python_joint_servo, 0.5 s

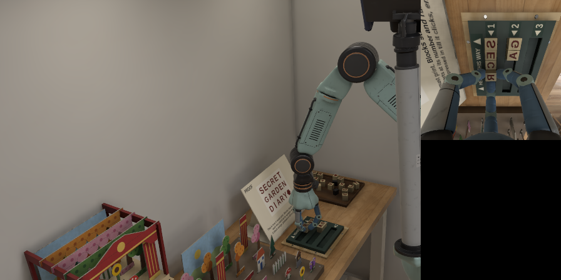R joints -43 33 120 -19 23 -119, 291 284 43, 2 -3 -100, -100 0 -2, 16, tips 0 -18 146, 15 10 147, -10 6 146. Torso joints 287. Base. Camera -822 1017 943, 86 -33 -39, -40 -91 -10
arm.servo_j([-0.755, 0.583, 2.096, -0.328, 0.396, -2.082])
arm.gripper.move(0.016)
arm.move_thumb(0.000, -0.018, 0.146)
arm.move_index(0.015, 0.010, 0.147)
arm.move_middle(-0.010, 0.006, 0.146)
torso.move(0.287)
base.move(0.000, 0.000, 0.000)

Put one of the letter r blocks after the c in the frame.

arm.servo_j([-0.750, 0.607, 2.095, -0.348, 0.372, -2.066])
arm.gripper.move(0.001)
arm.move_thumb(0.000, -0.014, 0.145)
arm.move_index(0.009, 0.002, 0.143)
arm.move_middle(-0.008, 0.005, 0.145)
